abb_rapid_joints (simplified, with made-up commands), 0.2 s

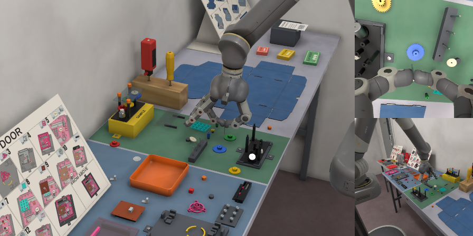R joints 34 27 30 120 -32 40 -11, 531 -61 88, 7 1 -100, 98 18 7, 0, tips 0 -12 157, 30 107 171, 0 8 159, -30 105 172. Torso joints 733. Base. Camera -36 1360 1002, 39 -77 -50, -89 -46 1
MoveAbsJ [34.4,26.5,30.3,120.1,-31.7,39.9,-10.6], v10, fine, tool0;
g_MoveTo 0.0;
Set_thumb [0.0,-12.1,156.9];
Set_index [30.3,107.4,170.7];
Set_middle [0.0,8.3,159.4];
Set_ring [-30.3,105.0,171.6];
Set_torso [732.6];
Set_base [0.0,0.0,0.0];

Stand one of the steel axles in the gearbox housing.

MoveAbsJ [45.1,22.2,38.4,125.8,-30.0,40.3,-33.7], v300, fine, tool0;
g_MoveTo 0.3;
Set_thumb [0.0,-4.5,152.4];
Set_index [30.3,107.4,169.7];
Set_middle [0.0,-5.3,151.6];
Set_ring [-30.3,100.4,173.7];
Set_base [-0.1,0.0,0.0];
